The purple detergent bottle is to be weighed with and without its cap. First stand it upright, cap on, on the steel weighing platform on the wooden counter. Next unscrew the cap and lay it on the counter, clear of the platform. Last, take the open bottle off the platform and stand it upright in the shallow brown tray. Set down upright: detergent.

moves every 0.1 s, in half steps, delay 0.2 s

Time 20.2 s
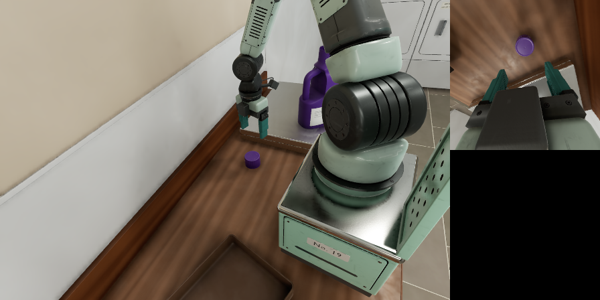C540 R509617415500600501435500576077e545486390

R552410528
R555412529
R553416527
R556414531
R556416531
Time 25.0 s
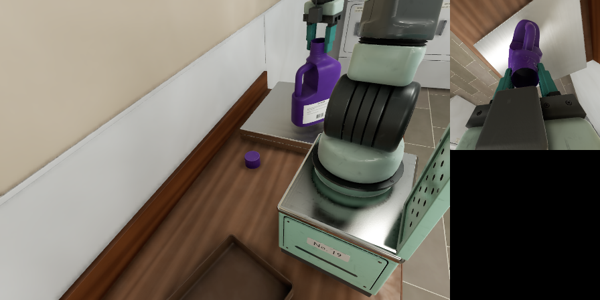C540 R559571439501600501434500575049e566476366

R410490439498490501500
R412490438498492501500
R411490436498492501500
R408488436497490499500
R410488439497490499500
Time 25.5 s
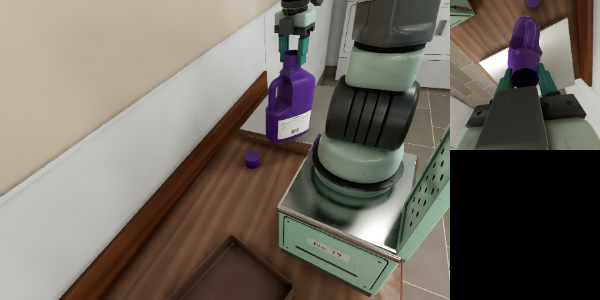C540 R537571424500600501429499570049e556472356

R408490438498490501500
R410490439499492503500
R409490437498492501500
R410490434498492501500
R413490432498490501500
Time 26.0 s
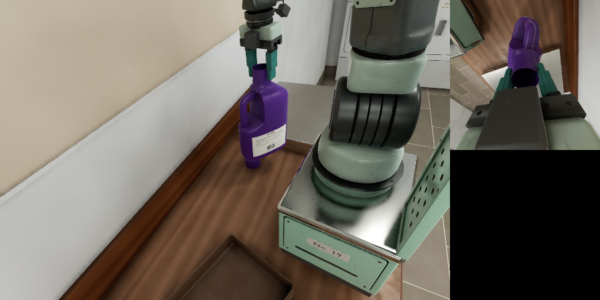C540 R513571407500600501423500564049e548471346

R417490427498490501500
R426490422498492501500
R430490414498492501500
R435490411498490501500
R442490407498490501500
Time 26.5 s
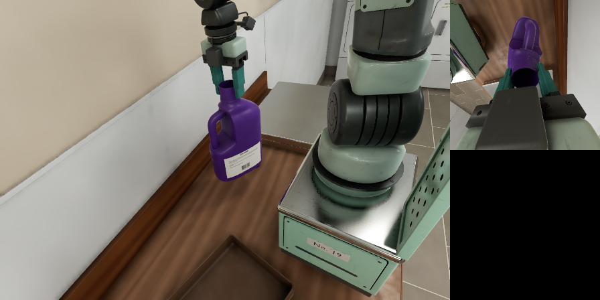C540 R489571384500600500418500557049e545471341

R450490401498490501500e494500483
R458490398497492499500e492500481
R466490396498492501500e492502469
R474492398498492501500e496502464
R481492390498490501500e499502469
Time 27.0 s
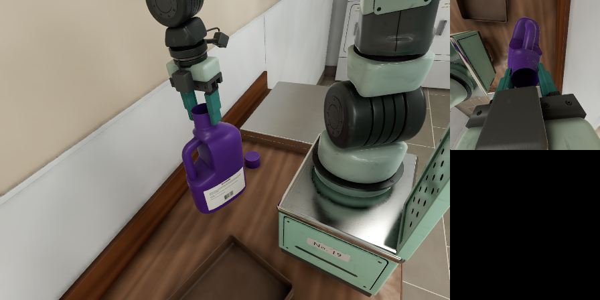C540 R478571360501600500414500550049e544471338

R489492391500490500500e503500486
R494490392500490500500e502500499
R499490391498492501500e494500520
R500492390496492500500e476502558
R500494379498490501500e452506576
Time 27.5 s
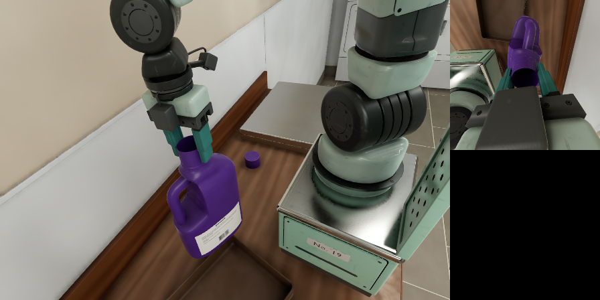C540 R475571331500600501410500543049e545471334

R502492375498490501500e436512567
R500498397496490500500e431516537
R499510425496494500500e436516515
R500520441497496499500e437518503
R502534456e437520498
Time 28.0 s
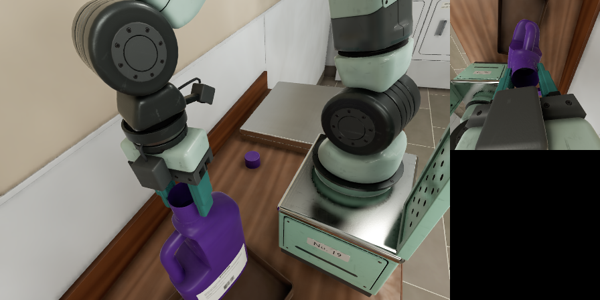C540 R475573302499600500407499535049e530474348

R500542471499498498500e440520496
R500548486e447520496
R501548494e453520494
R502538499e465516497
R500524500e476512496
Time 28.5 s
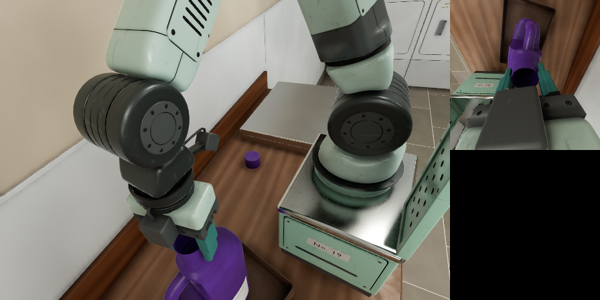C540 R475586295499600501406499534049e517478347

R500516500e481508496
R500508500e488506496
R501504502e492504498
Re494502499
hold
